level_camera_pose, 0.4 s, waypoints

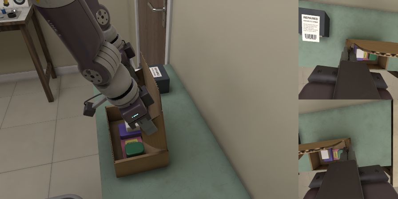R -2 418 389, 40 91 12, 30 0 -95, 7. L -54 418 602, 41 91 7, 14 1 -99, 7. Base. Camera 596, -1 64 76, 100 1 0
R499605347540591512530500405007 L487605401541591507514501401007 B500500500

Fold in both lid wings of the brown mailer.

R493608348560579512514505401000 L481609397559579516530497405000
